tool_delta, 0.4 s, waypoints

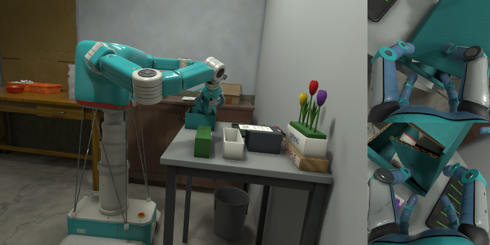R 130 137 1069, 8 73 68, 99 0 -11, 62, tips 0 -38 123, 38 0 123, 0 38 123, -38 0 123. L 157 135 1274, -13 73 -68, -14 -69 -71, 62, tips 0 38 123, 38 0 123, 0 -38 123, -38 0 123. Base. Camera 1043, 1 21 98, 100 -6 0

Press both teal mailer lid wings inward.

R495496496500500500501t500500500i501500500m500500500r500500500 L500494494500500500500t500500500i500500500m500500500r500500500 B500500500
